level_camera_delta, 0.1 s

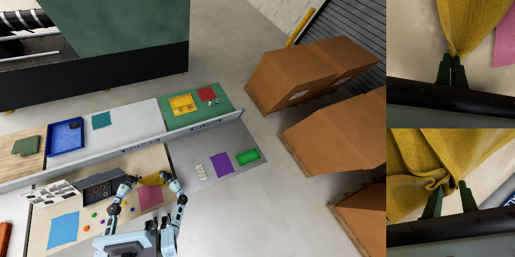R -321 1789 218, -60 75 28, -80 -54 -25, 30. L -611 1799 132, 1 100 0, 4 0 -100, 5. Base. Camera 1829, 5 90 44, 100 -6 0

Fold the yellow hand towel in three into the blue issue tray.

R501489499500500499500 L477499495500500500501
